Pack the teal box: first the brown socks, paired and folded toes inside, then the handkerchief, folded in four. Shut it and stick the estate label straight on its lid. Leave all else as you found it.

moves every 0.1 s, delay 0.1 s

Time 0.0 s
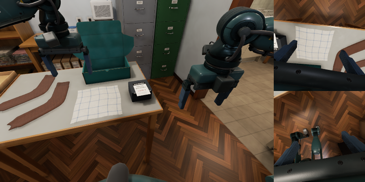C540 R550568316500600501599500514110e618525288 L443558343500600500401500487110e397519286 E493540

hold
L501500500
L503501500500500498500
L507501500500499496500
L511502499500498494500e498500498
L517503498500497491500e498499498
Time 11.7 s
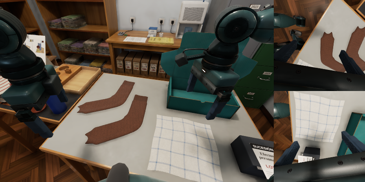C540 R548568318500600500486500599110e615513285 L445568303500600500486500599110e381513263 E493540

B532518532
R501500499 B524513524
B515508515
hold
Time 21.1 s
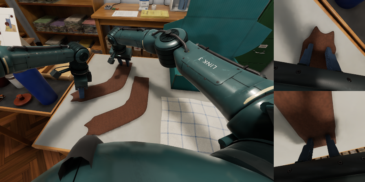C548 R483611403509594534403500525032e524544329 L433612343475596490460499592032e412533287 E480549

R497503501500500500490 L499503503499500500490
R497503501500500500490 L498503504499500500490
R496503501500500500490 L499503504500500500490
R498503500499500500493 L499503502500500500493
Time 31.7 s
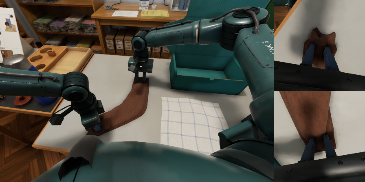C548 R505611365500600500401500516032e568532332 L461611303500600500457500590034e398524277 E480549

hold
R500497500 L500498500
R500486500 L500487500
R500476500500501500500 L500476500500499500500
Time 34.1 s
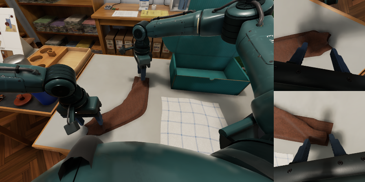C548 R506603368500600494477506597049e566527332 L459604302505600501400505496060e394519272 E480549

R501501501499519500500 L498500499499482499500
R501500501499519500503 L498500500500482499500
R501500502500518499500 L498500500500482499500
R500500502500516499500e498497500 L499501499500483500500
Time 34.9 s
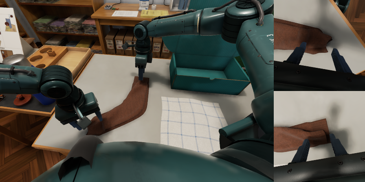C548 R507603369499600493516507598052e566527332 L458604302506600503410506457067e393517270 E480549

hold
hold
R500501500500500500504 L500501500500500500503
R500503501 L500504500500499500500
R500505502 L500506500
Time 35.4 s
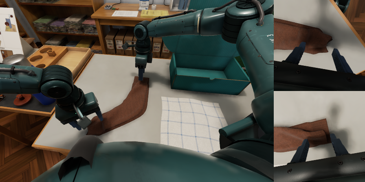C548 R507603369499600493516507598056e566527332 L458604302506600503410506457070e393518270 E480549

R501506502 L501506500500499500500
R501506502500501500500 L501505499500499500500
R501506502 L501506499500499500500
R500506502 L501506499500499500500
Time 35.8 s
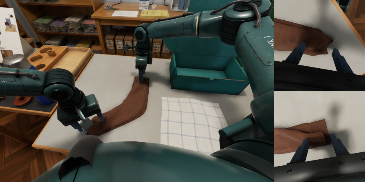C548 R507606369499600493517507598056e566528332 L458606301505600503411506456070e393519271 E480549

R501506501 L500506500500499500500
R501505501 L500506500500499500500
R501505502500501500500 L500506500500499500500
R501506502 L501506500500499500500
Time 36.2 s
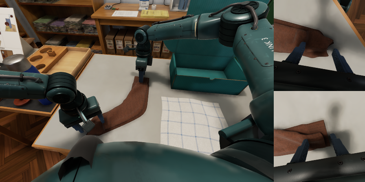C548 R507608370499600493517507598056e565529333 L458609301505600503411506455070e394520272 E480549

R500506501 L501506500500499500500
R500506501 L500506500
R500506500 L500506500
R500506500 L500506500e502500502
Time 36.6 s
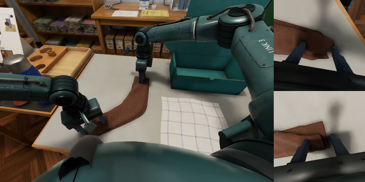C548 R507611371499600493518507598056e565531333 L458612301505600503412506454070e394522273 E480549

R500506500 L500506500
R500500500 L500500500
hold
hold
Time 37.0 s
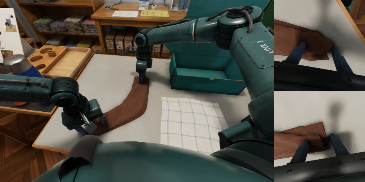C548 R507612370499600493518507598056e565532333 L459612301506600503412507454070e395522273 E480549

hold
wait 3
R500502500
R500504500
R500506500
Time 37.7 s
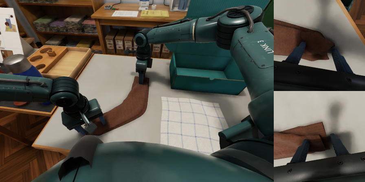C548 R507612370499600493518507598056e565532333 L458612301506600503412506454070e395522273 E480549

R500500500 L500500500
hold
hold
hold
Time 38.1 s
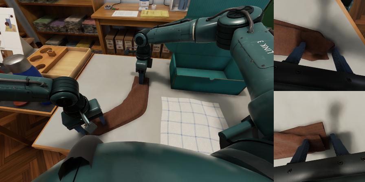C548 R507612370499600493518507598056e565532333 L458612301506600503412506454070e395522273 E480549

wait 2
R500502500 L500502500
R500504500 L500503500
L500503500
hold
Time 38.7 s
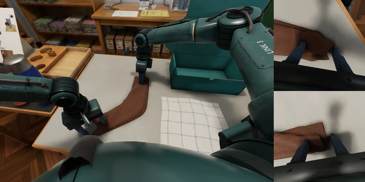C548 R507612371499600493518507598056e565532333 L458612302506600503412506454070e395522273 E480549

hold
R500503497499500500486 L503502502500500500484
R500503494498500500473 L505502503500500499467
R499503493497500500500 L507502504500500498500
R499503494496500500471 L507502504501500498490
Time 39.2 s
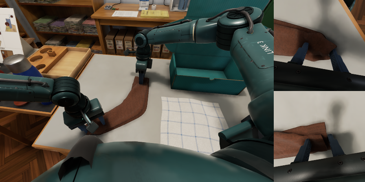C548 R507612369498600490518510598036e565532333 L460612303508600504412509453047e395523274 E480549

R499503494495500501500 L507502504502500496490
R500503494495500501490 L508502504503500495490
R500504495497500500491 L508503505502500495490
R500505495499500500491 L509504505501500497490
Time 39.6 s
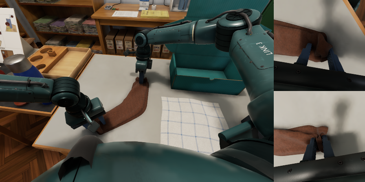C548 R507612367497599485518516597017e565533333 L463612304512599507413514454037e394523274 E480549

R500505496500500500492 L506505504501500498490
R501505499500500500495 L505505503501501498490
R501505500499500500495 L502504502500500499490
L502504502500500499490
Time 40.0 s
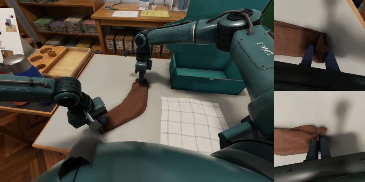C548 R506612366497599484518516597007e565533333 L464612304513599507413515454024e395524274 E480549

L500504501500500500490
L499504500500500500491
L498504499500500500494
L498504499499500500494
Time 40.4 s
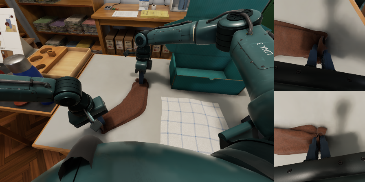C548 R506612365496599484518517597007e565534333 L465612305515599508413517454009e395525274 E480549

L498505499499500501500
hold
hold
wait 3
R501492497505500498500 L502491500497500505500
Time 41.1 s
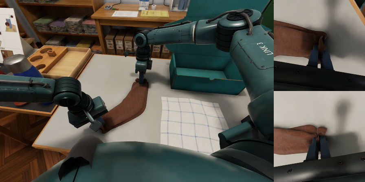C548 R506612366496599484518517597007e565533333 L465612305515599508413517454008e394525274 E480549

R502479493509500498500 L506478501495500508500
R502470492511500498500e514473494 L510471502495500510500e524476512
R502471492510500498500 L509472501495500510500e525477511
R501482495507499498500 L506482501496500507500
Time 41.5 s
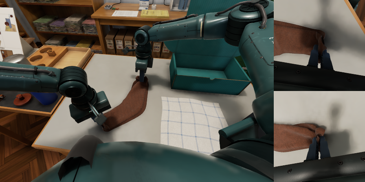C548 R507603363499600496518505598006e570524331 L467603305504600502412505453008e403517278 E480549

hold
hold
hold
hold
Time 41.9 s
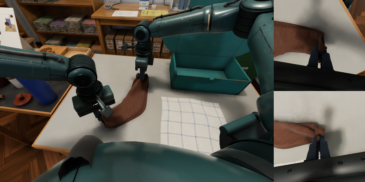C548 R507600362500600500518500598006e571523330 L468600305500600499412500453008e405515279 E480549

hold
hold
R498484497501505501500 L495484503502502500500
R496467493502509503500 L490467506504504501500
R494457490502511504500 L487458507505505501500
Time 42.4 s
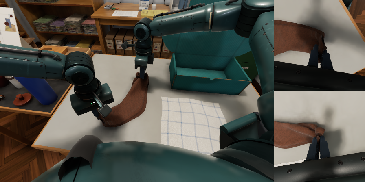C548 R506596361499600501522500598006e571522330 L467596306500600501411501455008e404514277 E480549

R494459490502511504500 L488460507504505501500
R495462491502511504500e508481492 L487462508504505501500e491481483
R495464490502512504500e507481491 L487464509504505501500e492482483
R494467489502513504500e506483492 L486466509505505501500
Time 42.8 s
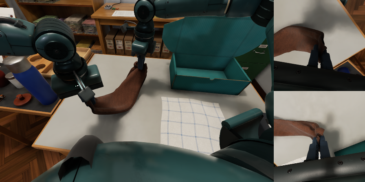C548 R504579357493600504537498593006e576515327 L461580309499600508408502461007e399507270 E480549

R493470488503514504500 L485469510505505501500
R493472488503515505500 L484472511506506501500
R493474487503516506500 L483475511506507502500
R493476487503516506500 L482476511506507502500
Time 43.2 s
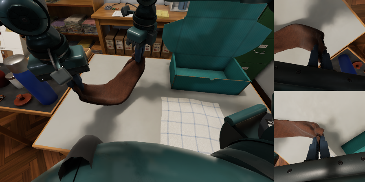C548 R501567352488599510556498583006e579509324 L455567314499599516405504469007e395502264 E480549

R493477487503516505500 L482476512506507501500
R493476488503516505500 L483476512507507501500
R493476487503516506500e501484490 L483476511507507502500
R493476487503516506500 L483476511506506502500
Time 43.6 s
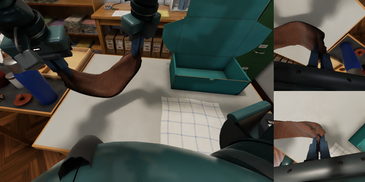C548 R498555346482597519575501566006e581502319 L447556319499597526402504481007e390501256 E480549

R494478488503515505500 L484477511506506501500
R496486493502510503500 L489486507
hold
L500500501
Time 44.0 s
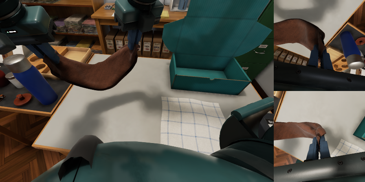C548 R496549342480595524584503555006e581498317 L442549322499595531401504486007e388501253 E480549

hold
hold
hold
R500500500
